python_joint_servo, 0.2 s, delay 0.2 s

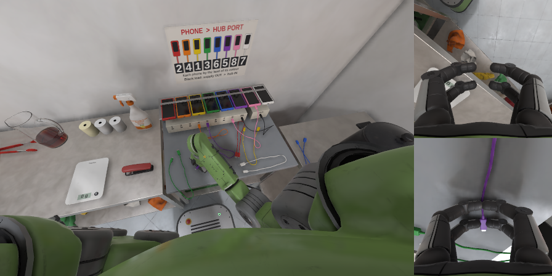R joints -28 -27 56 75 133 129 -53, 382 -37 -3, 1 0 -100, -82 -57 0, 0, tips 18 -7 131, 18 6 130, -18 12 129, -18 -12 129. L joints 75 -31 86 56 124 143 3, 175 555 103, 0 0 -100, -71 71 0, 21, tips 18 18 131, 18 -18 130, -18 -19 130, -18 19 131. Torso joints 707. Base. Camera 99 -12 739, 52 -11 -85, -20 -98 0
right.servo_j([-0.491, -0.479, 0.980, 1.304, 2.323, 2.258, -0.927])
right.gripper.move(0.000)
right.move_thumb(0.018, -0.007, 0.131)
right.move_index(0.018, 0.006, 0.130)
right.move_middle(-0.018, 0.012, 0.129)
right.move_ring(-0.018, -0.012, 0.129)
left.servo_j([1.312, -0.546, 1.495, 0.985, 2.156, 2.504, 0.059])
left.gripper.move(0.021)
left.move_thumb(0.018, 0.018, 0.131)
left.move_index(0.018, -0.018, 0.130)
left.move_middle(-0.018, -0.019, 0.130)
left.move_ring(-0.018, 0.019, 0.131)
torso.move(0.707)
base.move(0.000, 0.000, 0.000)

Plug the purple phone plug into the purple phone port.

right.servo_j([-0.487, -0.489, 1.000, 1.305, 2.310, 2.282, -0.945])
right.move_thumb(0.018, 0.016, 0.109)
right.move_index(0.018, -0.027, 0.097)
right.move_middle(-0.018, -0.020, 0.100)
right.move_ring(-0.018, 0.021, 0.100)
left.gripper.move(0.020)
left.move_thumb(0.018, 0.018, 0.130)
